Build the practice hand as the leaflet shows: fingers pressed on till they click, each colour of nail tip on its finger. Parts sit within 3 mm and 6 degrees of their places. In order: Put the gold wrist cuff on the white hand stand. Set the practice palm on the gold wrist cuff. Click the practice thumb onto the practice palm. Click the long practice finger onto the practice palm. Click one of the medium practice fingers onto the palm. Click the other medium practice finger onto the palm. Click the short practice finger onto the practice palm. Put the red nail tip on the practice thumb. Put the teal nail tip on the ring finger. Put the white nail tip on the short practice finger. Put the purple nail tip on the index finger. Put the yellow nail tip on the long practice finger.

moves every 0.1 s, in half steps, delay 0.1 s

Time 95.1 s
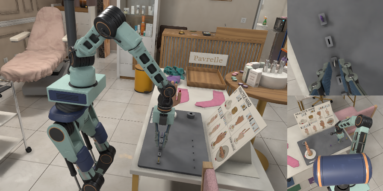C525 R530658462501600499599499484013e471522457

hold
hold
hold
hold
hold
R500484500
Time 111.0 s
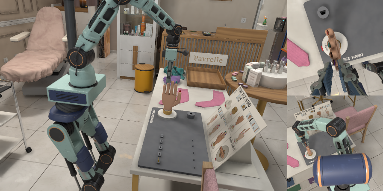C525 R544608548501600500482500402015e475496512

hold
R500480500500498500500
R500462496500496500504
R496454472500488500500
R491460441500478500500
R486494415499470502500
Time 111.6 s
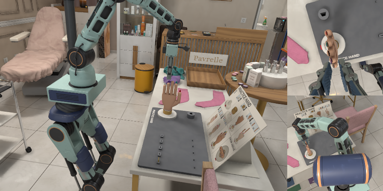C525 R543599542501600500491500400019e469493510

R483532399499466502500
R485550393501460503500
R483550392500456500500
R483550392500452500500e493510445
R483548395500450500500e495514441
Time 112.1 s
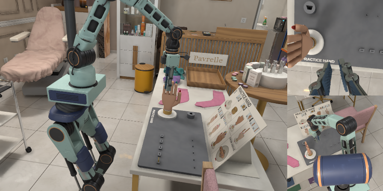C525 R539609516501600500524499403019e466492501

R483550392500450500500e496516440
R480550393500448500500
R482548394498446499500
R485548393498448499500
R482548394498450499500
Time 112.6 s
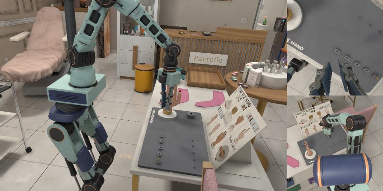C525 R534624484500600500571500429019e465499480

R483550392498450499500
R483550392498450499500
R483548392498454499500e486546429
R483548392498458499500e484550430
R483550395498462499500e484552437
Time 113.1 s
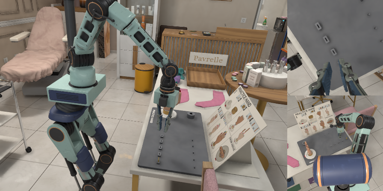C525 R530636458500600500593500463019e463508465

R485552407498470499500e490550447
R489552428498478499500e495546457
R494546459498486499500
R498536487
R502518501
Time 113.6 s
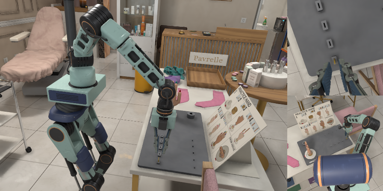C525 R527650439501600500599499484019e461522451

hold
hold
hold
R497516501
R496532500
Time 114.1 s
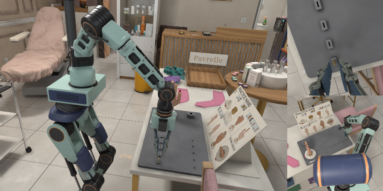C525 R527652439501600499599499484019e462523451

R497536498
R498528499
hold
R500504500
R500500500
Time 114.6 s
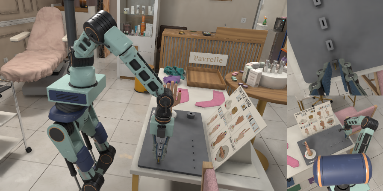C525 R526658439501600499599499484019e463526450

R500500500499500502481
hold
hold
hold
hold
hold
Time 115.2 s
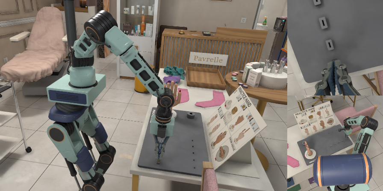C525 R526658439500600499599500484001e464526450

hold
hold
R500484500
R501466505500502500500
R505452526500508500500
R513446552500518500500
